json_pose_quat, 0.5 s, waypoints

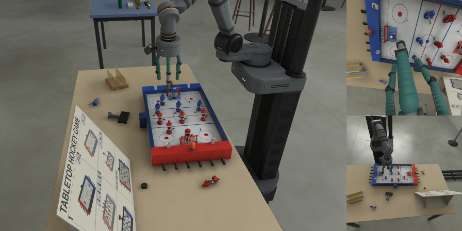R 521 108 167, -3 -11 -99, -77 63 -5, 80. Base. Camera 728 1236 739, -17 -82 -55, -98 19 1
{"arm": {"position": [0.521, 0.108, 0.167], "rotation": [0.035, 0.425, -0.903, 0.045], "gripper": 0.080}, "base": [0.000, 0.000, 0.000]}

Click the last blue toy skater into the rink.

{"arm": {"position": [0.605, 0.073, 0.167], "rotation": [0.005, 0.650, -0.746, 0.142]}}
